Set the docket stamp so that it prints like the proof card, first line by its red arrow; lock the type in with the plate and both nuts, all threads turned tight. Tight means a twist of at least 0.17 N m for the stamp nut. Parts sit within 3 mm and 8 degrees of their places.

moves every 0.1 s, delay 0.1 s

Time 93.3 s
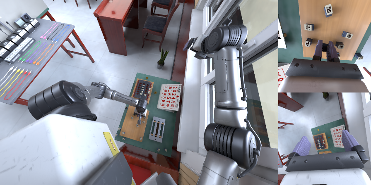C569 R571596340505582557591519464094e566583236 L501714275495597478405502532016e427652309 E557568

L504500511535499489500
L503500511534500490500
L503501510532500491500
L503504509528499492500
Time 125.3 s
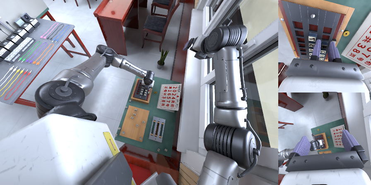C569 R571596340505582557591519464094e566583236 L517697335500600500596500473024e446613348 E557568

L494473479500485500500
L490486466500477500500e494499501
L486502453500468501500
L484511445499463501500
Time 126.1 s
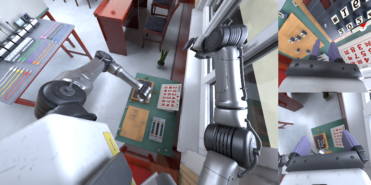C569 R571595340505582557591519464094e566583236 L507694302500600500586500552028e442620344 E557568

L483516442500459500500
L483516442500460500500
L483516442499460500500
L484516443499460500500
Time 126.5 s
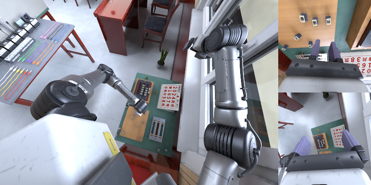C569 R571595340505582557591519464094e566583236 L501701278500600500544500590028e440636332 E557568

L484519447500463500500
L486520453500467500500
L490516465500476500500
L494509479500485500500
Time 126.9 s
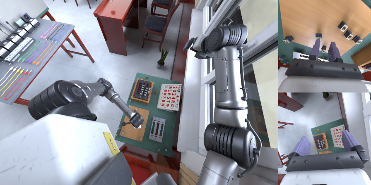C569 R571596340505582557591519464094e566583236 L494708257500600500495500600028e435650314 E557568

L498504492500493500500
L499501498
hold
hold
hold
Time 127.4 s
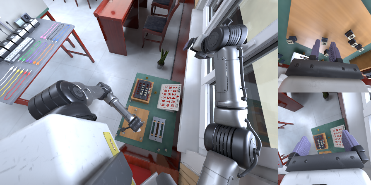C569 R571595340505582557591519464094e566583236 L493710253500600500486500599028e433653308 E557568

L500503500
L500507500
L500511500
L500514500e502500499
L500512500
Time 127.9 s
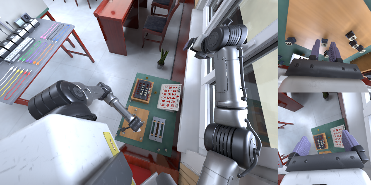C569 R571595340505582557591519464094e566583236 L493713253500600500486500599028e433653307 E557568

L500509500
hold
hold
L500500500
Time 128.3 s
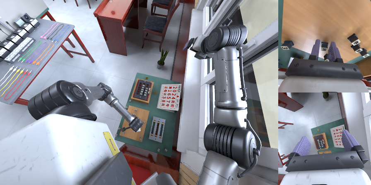C569 R571596340505582557591519464094e566583236 L493717253500600500486500599028e434654307 E557568

L500500501500500500479
hold
L500500500
hold
hold
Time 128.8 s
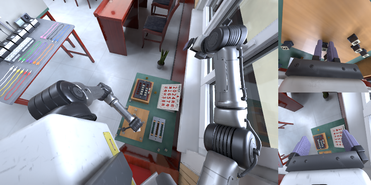C569 R571596340505582557591519464094e566583236 L493717254500600500486500599017e434654307 E557568

hold
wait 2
L500494500
L500488502500501500500
L503485509501505500500
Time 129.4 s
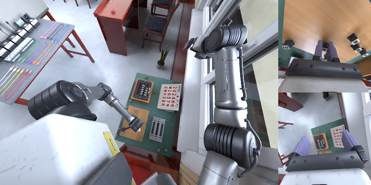C569 R571596340505582557591519464094e566583236 L493715253500600499486501599016e434654307 E557568

L506486519500512500500
L510486533500521500500
L512486545500528500500
L515484553500534500500
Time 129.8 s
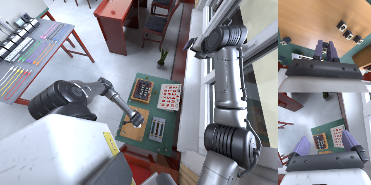C569 R571596340505582557591519464094e566583236 L496709263500600500508500600016e436649315 E557568

L516483556500536500500
L517482557500537500500
L517483557500537500500
L517483557500537500500
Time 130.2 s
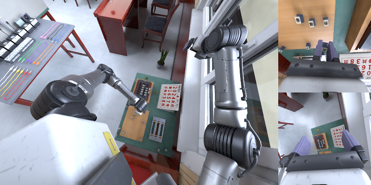C569 R571596340505582557591519464094e566583236 L503702286500600500556500583016e440635332 E557568

L517483558500538500500
L516483557501538500500e505463525
L516482557501537500500
L516482557500537500500
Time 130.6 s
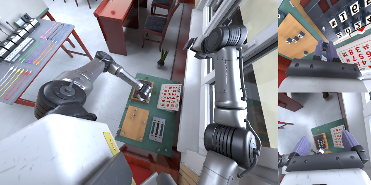C569 R571596340505582557591519464094e566583236 L510695310500600500590500543016e442620344 E557568

L516483556500537500500
L516484554500535500500
L514486548501532500500
L511494536500525500500
